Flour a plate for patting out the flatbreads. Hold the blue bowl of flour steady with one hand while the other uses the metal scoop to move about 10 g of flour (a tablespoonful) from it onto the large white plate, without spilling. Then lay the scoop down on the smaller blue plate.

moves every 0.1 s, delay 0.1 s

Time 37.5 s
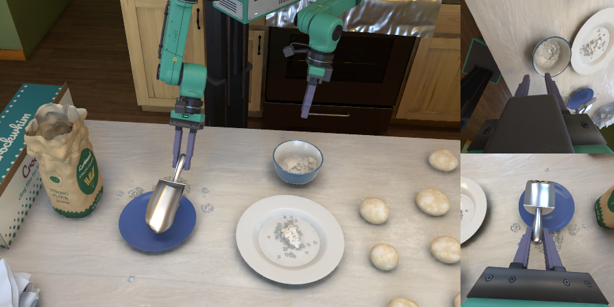C543 R467716464484579441404503529021e481599520 L551699503485597479485476404032e595637582

R486521509492497515500e505534483
R488514508494498511500e499527489
R491508506496499507500e496517494
R495503504
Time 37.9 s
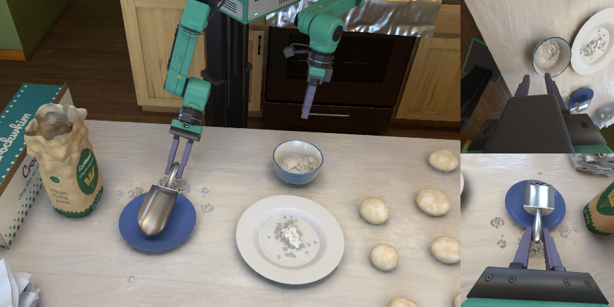C543 R461726467472567432404486526021e485612513 L552700502485597479485477404032e595638582

hold
R501498502499500500500
hold
hold
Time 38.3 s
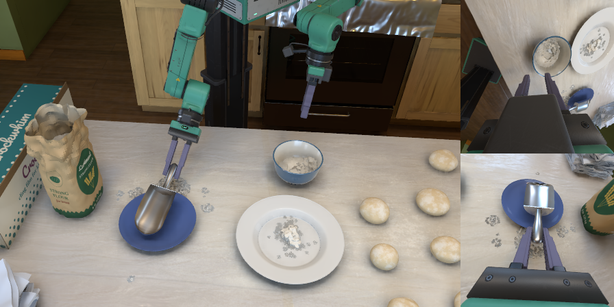C543 R460727468470565430405484526021e484614512 L551699503485597479485476404032e595638582

R500501501499500501500
R499504501e493508498
R500508501498500501500e484511498
R501511500496499501500e483517497
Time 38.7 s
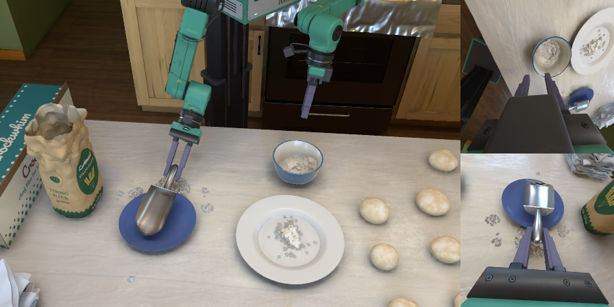C543 R460728468469565430405483526021e483616512 L551699502485597479485476404032e595638582

R500513500496499501500e482520498
R501513500497499501500e476520501
R501509500e473516504
R500504500498500500500e474512506
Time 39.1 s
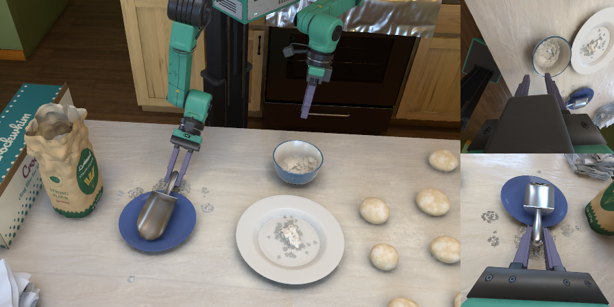C543 R460734467469561427405482526021e474624511 L551700502485597479485476404032e595638582

R500501502e485508504
Re494503502
hold
hold
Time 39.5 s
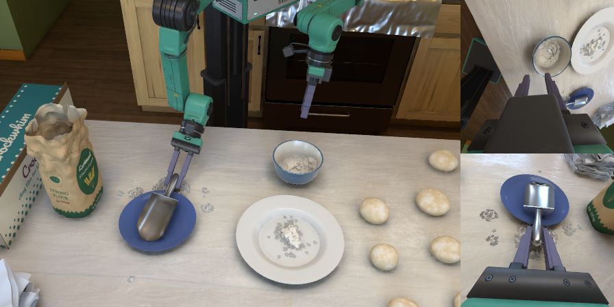C543 R460736467469560426405483526021e467627513 L551699503485597479485476404032e595638582

hold
hold
hold
hold
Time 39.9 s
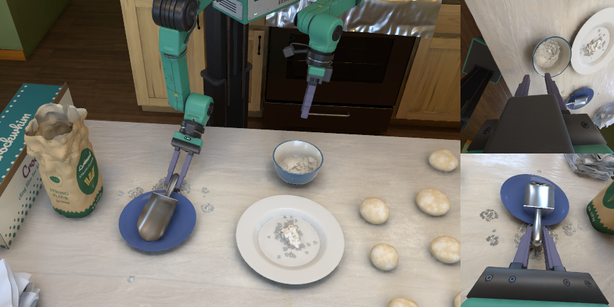C543 R460736467469560426405483526021e467627513 L551699502485597479485476404032e595638582

hold
hold
hold
hold
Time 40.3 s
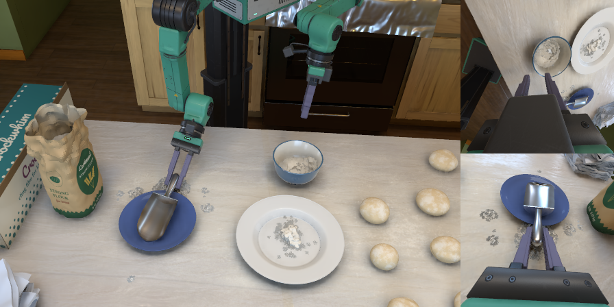C543 R460736467469560426405483526021e467627513 L551699503485597479485476404032e595638582

hold
hold
hold
hold
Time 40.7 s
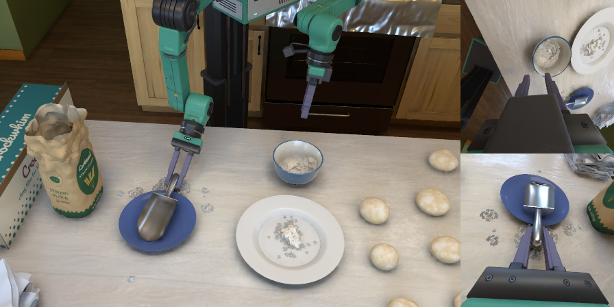C543 R460736467469560426405483526021e467627513 L551699503485597479485476404032e595638582

hold
hold
hold
hold
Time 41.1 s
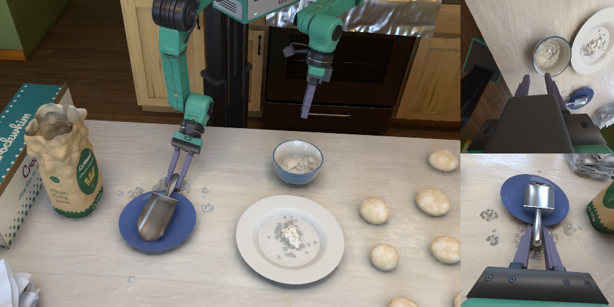C543 R460736467469560426405483526021e467627513 L551699503485597479485476404032e595638582

hold
hold
hold
hold
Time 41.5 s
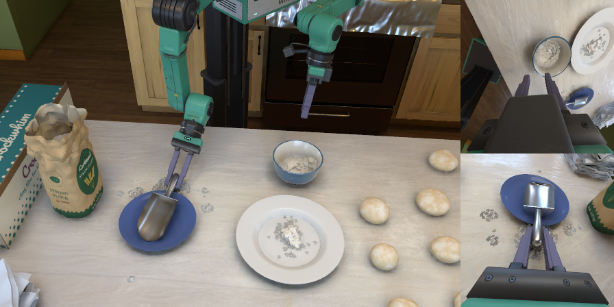C543 R460736467469560426405483526021e467627513 L551699503485597479485476404032e595638582

hold
hold
hold
hold
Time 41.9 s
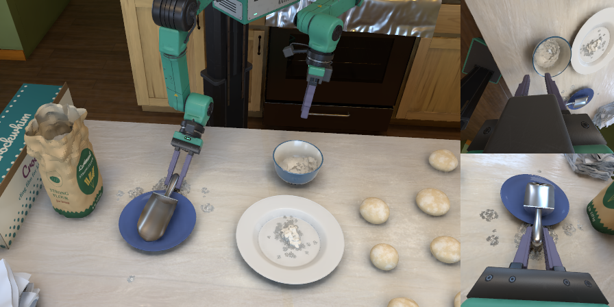C543 R460736467469560426405483526021e467627513 L551699503485597479485476404032e595638582

hold
hold
hold
hold
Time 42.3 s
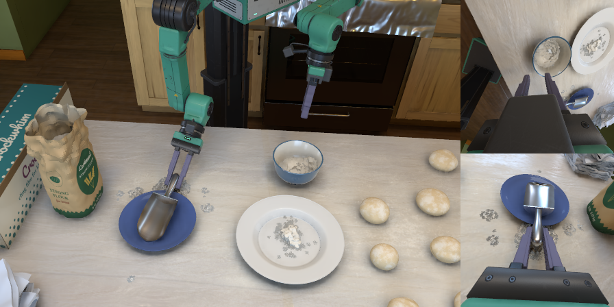C543 R460736467469560426405483526021e467627513 L551699503485597479485476404032e595638582

hold
hold
hold
R500499501500500500529
